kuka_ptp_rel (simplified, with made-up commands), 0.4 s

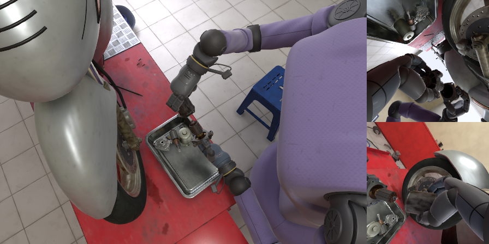R joints 72 19 -41 117 46 -81 -4, 613 -29 691, 27 10 -96, 42 88 21, 40, tips 17 8 105, 26 64 107, 7 64 107. L joints 30 26 -59 101 51 29 150, 531 29 571, 51 -37 78, -53 57 62, 45, tips 18 -10 106, 26 -70 107, 7 -70 107. Torso joints 22. Camera 477 342 1386, 14 -40 -91, -97 -23 -5

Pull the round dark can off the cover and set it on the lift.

R: PTP_REL {A1 -4.74, A2 6.13, A3 -1.39, A4 -2.38, A5 -7.67, A6 8.01, A7 -6.53}
R: GRIP(25.8)
L: PTP_REL {A1 -0.31, A2 2.13, A3 0.71, A4 1.82, A5 0.50, A6 -2.21, A7 -0.78}
L: GRIP(29.9)
